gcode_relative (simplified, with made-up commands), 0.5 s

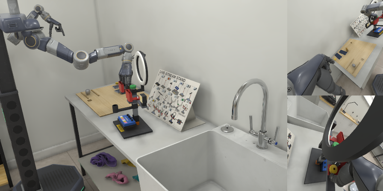R 530 -501 240, 0 1 -100, -61 -79 0, 28, tips 13 26 124, 24 70 124, 6 68 124, -10 40 63, -21 39 57. L 349 331 494, -8 -16 -98, -91 42 0, 62, tips 15 5 124, 15 -99 126, 6 -44 74, -10 -40 66, -21 -40 59. Base. Camera -224 -2049 828, 45 82 -36, 86 -50 -8

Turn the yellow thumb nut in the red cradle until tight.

T1 G91 G1 X-0.5 Y-0.9 Z0.2 A-0.1 B0.2 C54.9 S32.6
T1 M100 (thumb) 0.7 -1.5 0.5
T1 M100 (index) 0.1 0.1 0.9
T1 M100 (middle) 0.0 2.1 0.1
T1 M100 (ring) 0.0 0.0 1.5
T1 M100 (little) -0.4 0.0 1.4
T2 G91 G1 X-1.0 Y-0.1 Z0.3 A0.0 B0.0 C0.0 S61.2
